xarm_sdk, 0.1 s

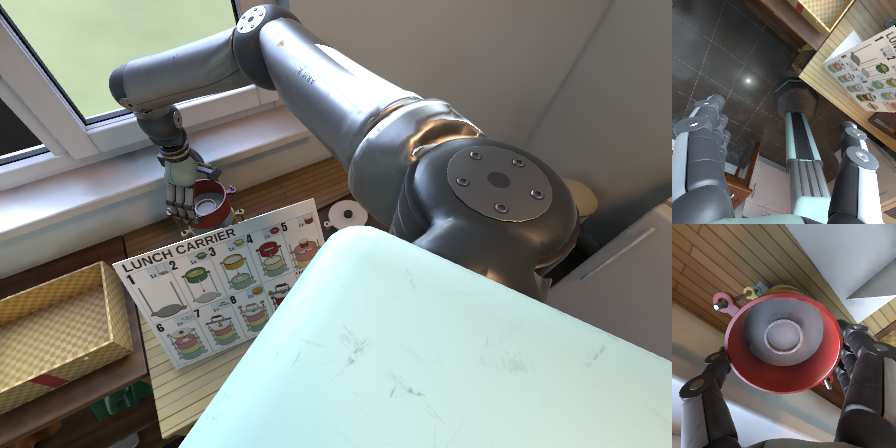R 646 -348 980, -1 0 -100, -24 97 1, 116, tips 0 -67 145, 23 62 147, 0 66 147, -23 61 147. L 452 177 1317, 0 0 -100, 0 -100 0, 126, tips 0 76 145, 23 -74 147, 0 -74 147, -23 -74 147. Base. Head -60 54. Camera 92 -64 1598, 29 -51 -81, -87 -50 0
right.set_servo_cartesian([646.2, -347.7, 980.3, 179.7, -0.3, -166.1])
right.set_gripper_position(781)
right.move_thumb(0.0, -67.4, 144.7)
right.move_index(23.0, 62.1, 146.8)
right.move_middle(0.0, 66.1, 147.2)
right.move_ring(-23.0, 61.4, 146.8)
left.set_servo_cartesian([451.7, 177.3, 1317.0, -180.0, 0.1, 0.0])
left.set_gripper_position(850)
left.move_thumb(0.0, 75.7, 144.9)
left.move_index(23.0, -74.0, 146.6)
left.move_middle(0.0, -74.0, 146.6)
left.move_ring(-23.0, -74.0, 146.6)
base.move(0.0, 0.0, 0.0)
head.move(-59.9, 54.1)

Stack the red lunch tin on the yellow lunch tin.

right.set_servo_cartesian([645.5, -347.7, 956.2, 179.7, -0.3, -166.1])
right.set_gripper_position(680)
right.move_thumb(0.0, -34.1, 147.4)
right.move_index(23.0, 40.6, 148.7)
right.move_middle(0.0, 47.6, 150.1)
right.move_ring(-23.0, 40.9, 148.8)
left.set_servo_cartesian([452.4, 177.3, 1316.8, -180.0, 0.1, 0.0])
base.move(-0.1, -0.1, 0.0)
